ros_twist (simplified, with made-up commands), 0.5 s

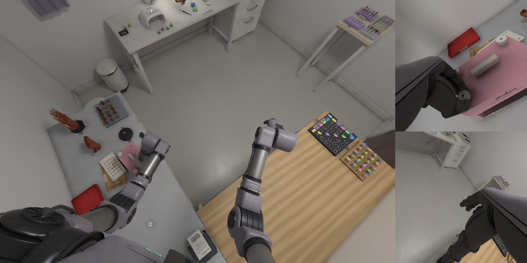R 597 -185 315, 0 0 -100, 100 0 0, 96, tips 15 -12 123, 26 105 124, 5 106 125, -16 106 122, -40 102 103. L 249 372 135, 0 0 -100, 93 -36 0, 16, tips 14 -28 124, 22 -59 126, 5 -58 125, -12 -43 56, -28 -40 51. Base. Camera 212 21 1052, 34 14 -93, 38 -93 0

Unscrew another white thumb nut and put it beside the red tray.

right_twist: {linear: {x: 0.000, y: 0.000, z: 0.000}, angular: {x: 0.00, y: 0.00, z: 0.00}}
right_gripper: {position: 0.096}
right_thumb: {thumb_x: 0.000, thumb_y: 0.000, thumb_z: 0.000}
right_index: {index_x: 0.000, index_y: 0.000, index_z: 0.000}
right_middle: {middle_x: 0.000, middle_y: 0.000, middle_z: 0.000}
right_ring: {ring_x: 0.000, ring_y: 0.000, ring_z: 0.000}
right_little: {little_x: 0.000, little_y: 0.000, little_z: 0.000}
left_twist: {linear: {x: -0.001, y: 0.000, z: 0.019}, angular: {x: 0.00, y: 0.00, z: 0.00}}
left_gripper: {position: 0.001}
left_thumb: {thumb_x: 0.001, thumb_y: 0.008, thumb_z: 0.003}
left_index: {index_x: 0.000, index_y: -0.003, index_z: 0.003}
left_middle: {middle_x: 0.000, middle_y: -0.004, middle_z: 0.004}
left_ring: {ring_x: 0.000, ring_y: 0.000, ring_z: 0.000}
left_little: {little_x: 0.000, little_y: 0.000, little_z: 0.000}
cmd_vel: {linear: {x: 0.000, y: 0.000}, angular: {z: 0.000}}
